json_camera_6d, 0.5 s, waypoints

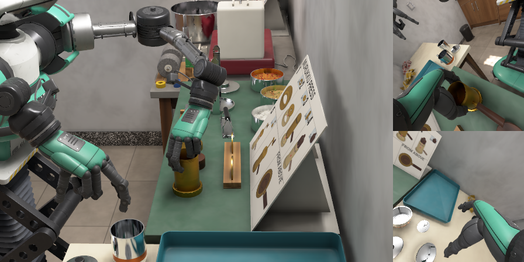R -180 117 1036, 5 89 45, 98 5 -20, 96, tips 15 -12 123, 24 105 124, 6 106 125, -10 40 66, -21 39 60. L -27 73 1465, 5 89 45, 54 -41 74, 53, tips 14 -11 124, 25 -79 125, 5 -80 124, -10 -43 56, -22 -42 51. Camera 803, -4 -89 -45
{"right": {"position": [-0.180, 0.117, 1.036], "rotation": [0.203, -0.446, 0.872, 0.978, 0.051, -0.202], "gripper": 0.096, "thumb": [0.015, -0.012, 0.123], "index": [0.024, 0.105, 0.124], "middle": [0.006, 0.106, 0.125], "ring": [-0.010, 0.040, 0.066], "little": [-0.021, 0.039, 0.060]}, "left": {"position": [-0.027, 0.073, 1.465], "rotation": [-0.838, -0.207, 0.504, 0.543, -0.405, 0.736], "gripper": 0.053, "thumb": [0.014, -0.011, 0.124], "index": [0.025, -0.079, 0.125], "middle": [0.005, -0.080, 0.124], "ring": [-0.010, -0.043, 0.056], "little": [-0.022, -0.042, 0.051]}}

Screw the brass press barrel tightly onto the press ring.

{"right": {"position": [-0.178, 0.118, 1.035], "rotation": [0.203, -0.447, 0.871, 0.978, 0.053, -0.200], "gripper": 0.096, "thumb": [0.015, -0.012, 0.123], "index": [0.024, 0.106, 0.124], "middle": [0.005, 0.106, 0.125], "ring": [-0.010, 0.041, 0.066], "little": [-0.021, 0.039, 0.060]}, "left": {"position": [-0.026, 0.086, 1.473], "rotation": [-0.008, -0.460, 0.888, 0.999, -0.038, -0.011], "gripper": 0.038, "thumb": [0.019, -0.054, 0.112], "index": [0.022, -0.057, 0.120], "middle": [0.006, -0.059, 0.119], "ring": [-0.010, -0.044, 0.055], "little": [-0.021, -0.041, 0.051]}}
